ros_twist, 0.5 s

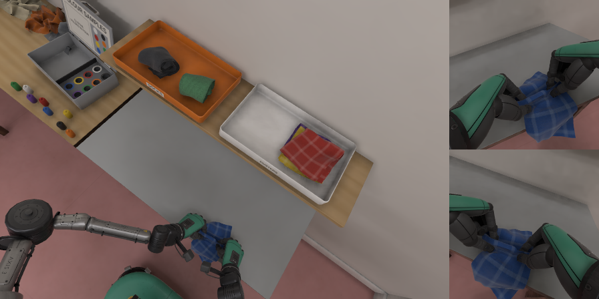R 521 -39 17, 0 40 -92, 100 3 2, 0, tips 15 39 126, 17 53 126, 7 45 63, -10 43 56, -22 42 51. L 514 34 17, -1 -41 -91, -100 3 0, 0, tips 15 -38 125, 17 -53 126, 7 -45 63, -10 -43 56, -22 -42 51. Base. Camera 443 16 978, 38 15 -91, 58 -81 11

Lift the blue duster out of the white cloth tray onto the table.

right_twist: {linear: {x: 0.024, y: 0.001, z: -0.001}, angular: {x: 0.00, y: 0.00, z: 0.00}}
right_gripper: {position: 0.000}
right_thumb: {thumb_x: 0.000, thumb_y: 0.000, thumb_z: 0.000}
right_index: {index_x: 0.000, index_y: 0.000, index_z: 0.000}
right_middle: {middle_x: 0.000, middle_y: 0.000, middle_z: 0.000}
right_ring: {ring_x: 0.000, ring_y: 0.000, ring_z: 0.000}
right_little: {little_x: 0.000, little_y: 0.000, little_z: 0.000}
left_twist: {linear: {x: 0.024, y: 0.000, z: 0.000}, angular: {x: 0.00, y: 0.00, z: 0.00}}
left_gripper: {position: 0.000}
left_thumb: {thumb_x: 0.000, thumb_y: 0.000, thumb_z: 0.000}
left_index: {index_x: 0.000, index_y: 0.000, index_z: 0.000}
left_middle: {middle_x: 0.000, middle_y: 0.000, middle_z: 0.000}
left_ring: {ring_x: 0.000, ring_y: 0.000, ring_z: 0.000}
left_little: {little_x: 0.000, little_y: 0.000, little_z: 0.000}
cmd_vel: {linear: {x: 0.000, y: 0.000}, angular: {z: 0.000}}
